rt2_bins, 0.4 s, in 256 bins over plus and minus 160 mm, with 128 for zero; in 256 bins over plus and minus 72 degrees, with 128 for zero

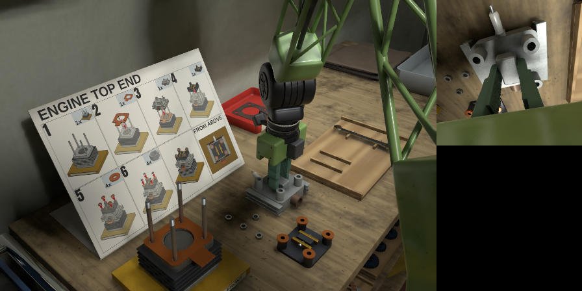R 682 -162 31, 0 0 -100, 35 -94 0, 26. Base. Camera 66 285 614, 76 -37 -54, -44 -90 -1

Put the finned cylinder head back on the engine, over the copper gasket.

0 127 130 168 128 128 128 255 128 128 128
